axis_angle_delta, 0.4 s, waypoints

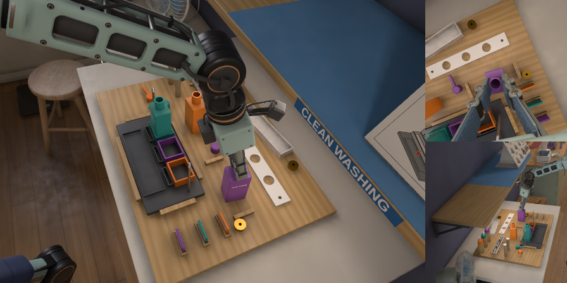R 573 -200 138, 23 -12 -97, -47 -88 0, 23. Base. Camera 250 -398 671, 48 41 -78, 72 -69 8

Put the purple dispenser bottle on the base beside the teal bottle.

position: -0.1 0.3 1.4; rotation: 0.06 0.49 -0.87 0.7; gripper: 1.6
base: 0.0 0.0 0.0
